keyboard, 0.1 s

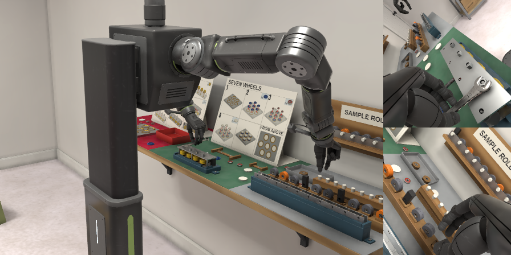R 396 488 1332, 0 100 0, 60 0 80, 16, tips 12 25 104, 20 54 105, 5 54 106, -8 33 55, -18 33 50. L 18 573 1853, 6 100 3, -63 1 78, 7, tips 13 -28 105, 19 -48 105, 5 -48 105, -8 -35 48, -17 -32 45. Base. Camera 640, 0 27 96, 100 -1 0

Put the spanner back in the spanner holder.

L> x7
